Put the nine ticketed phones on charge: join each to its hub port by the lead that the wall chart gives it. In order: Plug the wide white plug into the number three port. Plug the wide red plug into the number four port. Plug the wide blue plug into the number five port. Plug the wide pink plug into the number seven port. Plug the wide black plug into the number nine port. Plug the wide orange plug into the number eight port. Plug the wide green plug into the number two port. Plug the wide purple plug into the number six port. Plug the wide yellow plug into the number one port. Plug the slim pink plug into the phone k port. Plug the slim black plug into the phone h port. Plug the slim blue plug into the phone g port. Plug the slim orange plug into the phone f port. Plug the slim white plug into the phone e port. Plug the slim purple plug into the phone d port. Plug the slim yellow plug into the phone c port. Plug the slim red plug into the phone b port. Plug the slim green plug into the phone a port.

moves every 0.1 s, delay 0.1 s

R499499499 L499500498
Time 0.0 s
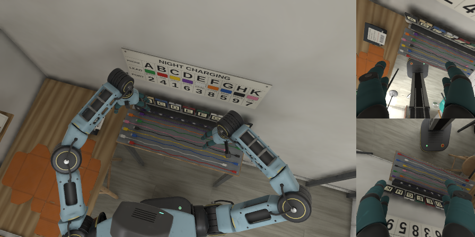C571 R539760315500600500400500491112t519434631i519566631m481566631r481434631e585711254 L449756351500600500600500509112t519566631i519434631m481434631r481566631e406715289

B499497497
B497488489
L501499498 B495477478
B492467468
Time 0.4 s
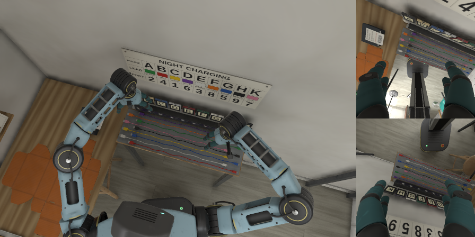C571 R543759313501600500400501493112t519434631i519566631m481566631r481434631e588711252 L453756351501600500600499507112t519566631i519434631m481434631r481566631e409715289

B489458459
B487452453
B485448449
L498499498 B485446447
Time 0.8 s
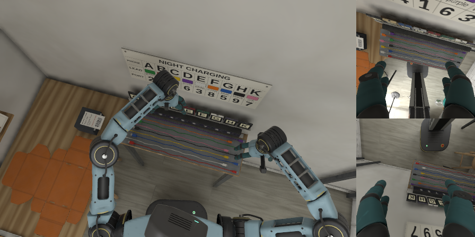C571 R576760299500600500400500506112t519434631i519566631m481566631r481434631e609711234 L492756349500600500600500494112t519566631i519434631m481434631r481566631e436715293

B485447448
B487451452
B489458458
B491466466
